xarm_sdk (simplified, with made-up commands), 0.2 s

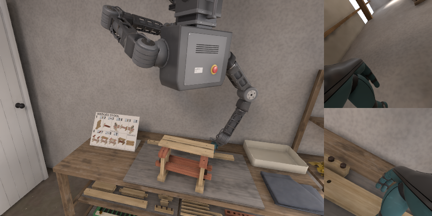R 91 -407 62, 11 11 -99, 71 -71 0, 69, tips 14 5 125, 24 90 126, 6 89 125, -10 40 66. L 391 -264 987, 69 -72 0, 64 61 -47, 22, tips 16 -21 124, 15 -72 125, 7 -43 74, -10 -40 66. Base. Camera -629 605 842, 78 -53 -34, -55 -83 4
right.set_servo_cartesian([91.1, -407.4, 62.2, 180.0, -9.1, 45.0])
right.set_gripper_position(613)
right.move_thumb(14.5, 5.0, 124.5)
right.move_index(23.8, 89.5, 125.7)
right.move_middle(6.3, 89.1, 125.3)
right.move_ring(-9.9, 40.1, 66.1)
left.set_servo_cartesian([391.2, -263.9, 987.1, -89.5, 61.9, -135.9])
left.set_gripper_position(193)
left.move_thumb(15.6, -21.0, 124.4)
left.move_index(14.9, -72.4, 125.5)
left.move_middle(6.6, -43.3, 74.2)
left.move_ring(-9.8, -40.4, 66.1)
base.move(0.0, 0.0, 0.0)

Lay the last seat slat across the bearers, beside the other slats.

right.set_servo_cartesian([91.1, -407.4, 47.1, 179.9, -9.0, 45.0])
right.set_gripper_position(617)
right.move_thumb(14.6, 4.7, 124.5)
right.move_index(23.8, 89.7, 125.7)
right.move_middle(6.2, 89.3, 125.3)
right.move_ring(-9.8, 40.1, 65.5)
left.set_servo_cartesian([391.2, -263.9, 987.3, -89.5, 61.9, -136.0])
base.move(0.1, 0.1, 0.0)
